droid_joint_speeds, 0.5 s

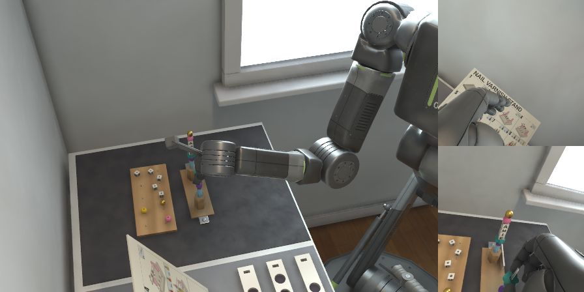R joints 27 -6 22 93 -62 -115 107, 388 -430 124, 17 -26 -95, -83 -55 0, 6, tips 17 31 106, 18 61 109, 7 45 66, -10 42 59, -22 41 53. L joints 31 29 -10 105 83 -56 51, 511 106 387, -5 -98 -17, -100 5 1, 96, tips 15 12 123, 21 -106 124, 4 -106 125, -13 -107 122, -28 -104 102. Torso joints 354. Base. Camera 944 234 1088, -48 -51 -71, -73 69 0

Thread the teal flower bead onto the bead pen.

[-0.03, 0.02, -0.03, -0.02, 0.05, 0.00, 0.05, 0.97, 0.000, 0.000, 0.000, 0.000, 0.000, 0.000, 0.000, 0.000, 0.000, 0.000, 0.000, 0.000, 0.000, 0.000, 0.000, 0.00, 0.00, 0.00, 0.00, 0.00, 0.00, 0.00, 0.00, 0.000, 0.000, 0.000, 0.000, 0.000, 0.000, 0.000, 0.000, 0.000, 0.000, 0.000, 0.000, 0.000, 0.000, 0.000, 0.001, 0.000, 0.000, 0.000]
